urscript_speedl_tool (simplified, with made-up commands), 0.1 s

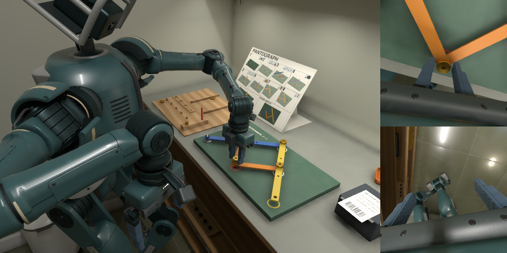R -73 446 376, -1 100 0, -58 0 -82, 110. L 146 613 790, 0 100 0, 56 0 -83, 34. Base. Camera 676, -2 52 86, 100 3 0

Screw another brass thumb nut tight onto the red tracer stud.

right: speedl(in_tool([0.000, 0.000, 0.000, 0.00, 0.00, 0.00]), a=5)
right: rq_move(0)
left: speedl(in_tool([-0.002, 0.000, -0.005, 0.01, -0.01, -2.17]), a=5)
left: rq_move(177)
set_base([0.000, 0.000, 0.00])
